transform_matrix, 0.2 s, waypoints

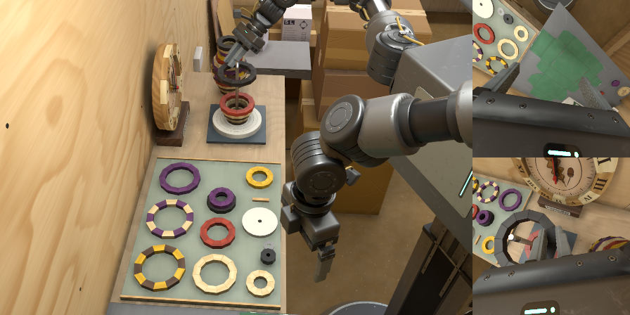R 274 -762 233, 70 8 -71, 11 -99 0, 17. L 453 60 396, 0 0 -100, 0 100 0, 110. Base. Camera 741 461 1091, -26 -66 -70, -93 37 0
right matrix: 0.705 0.110 0.701 0.274 0.078 -0.994 0.077 -0.762 0.705 0.000 -0.709 0.233; gripper: 0.017
left matrix: -1.000 -0.001 0.000 0.453 -0.001 1.000 0.000 0.060 0.000 0.000 -1.000 0.396; gripper: 0.110
base: 0.000 0.000 0.000

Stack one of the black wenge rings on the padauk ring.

right matrix: 0.706 0.108 0.700 0.273 0.077 -0.994 0.075 -0.762 0.704 0.000 -0.710 0.180; gripper: 0.000
left matrix: -1.000 -0.001 0.000 0.454 -0.001 1.000 0.000 0.059 0.000 0.000 -1.000 0.395
